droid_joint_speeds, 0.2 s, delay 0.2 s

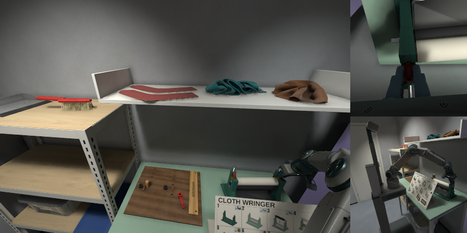R joints 52 43 17 82 10 39 -55, 596 -385 199, 42 4 -91, -10 99 -1, 14. Torso joints 613. Base. Camera 15 160 808, 90 10 -42, 11 -99 0

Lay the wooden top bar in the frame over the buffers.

[0.01, -0.01, 0.01, 0.02, 0.00, -0.03, -0.01, 0.77, 0.000, 0.000, 0.000, 0.00]
